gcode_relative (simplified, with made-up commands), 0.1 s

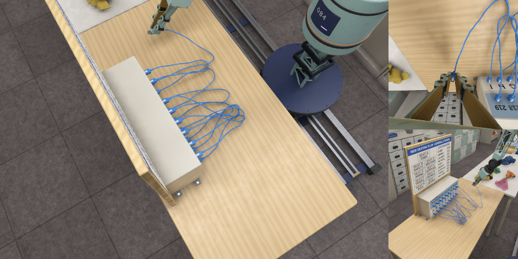R 768 -279 141, 48 -14 -87, 27 96 0, 15. Camera 1017 463 1093, -15 -30 -94, -86 51 -2

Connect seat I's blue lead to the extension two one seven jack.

G91 G1 X4.7 Y22.0 Z7.3 A0.1 B0.1 C1.5 S0.0
